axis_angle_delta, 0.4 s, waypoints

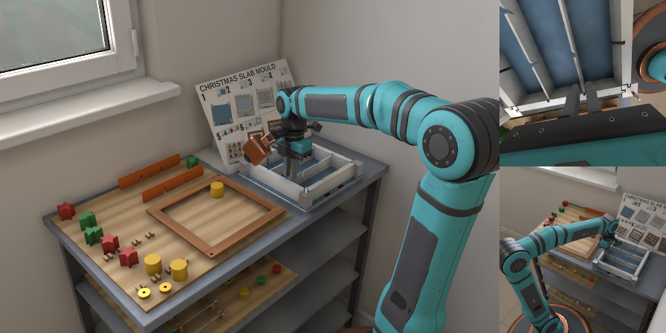R 419 -333 73, 0 0 -100, -91 41 0, 13. Camera 114 743 753, 32 -80 -51, -93 -38 1

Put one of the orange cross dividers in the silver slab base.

position: 13.8 4.8 3.2; rotation: -0.14 0.24 0.96 0.5; gripper: 2.0
